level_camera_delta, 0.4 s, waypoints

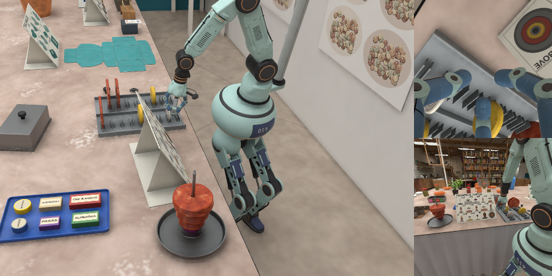R -96 937 1579, -17 98 -1, -86 -16 -49, 30, tips 0 -23 147, 20 11 146, -20 12 147. Base. Camera 1060, 3 56 82, 100 -6 0

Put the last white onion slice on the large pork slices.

R464522610499528480500t500500500i501500500m499500500
